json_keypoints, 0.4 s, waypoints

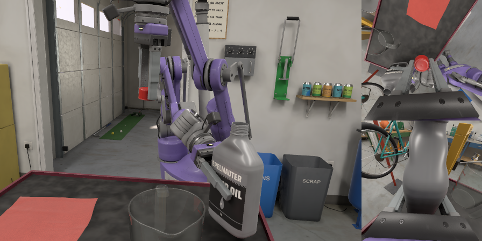R 335 519 111, 20 92 -34, 98 -21 0, 57. L 438 332 296, -1 -8 -100, -17 -98 8, 39. Camera 768 816 371, -65 -73 -23, -75 65 4
{"right": {"points": [311.2, 409.0, 151.5, 297.7, 527.6, 111.0, 373.0, 511.1, 111.0]}, "left": {"points": [439.9, 341.6, 415.4, 433.3, 303.7, 298.0, 443.3, 361.2, 293.5]}}

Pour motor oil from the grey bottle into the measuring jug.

{"right": {"points": [320.0, 412.1, 159.7, 306.4, 530.2, 122.3, 371.8, 516.4, 115.5]}, "left": {"points": [439.5, 341.0, 415.7, 436.3, 322.0, 296.8, 439.8, 341.9, 295.3]}}
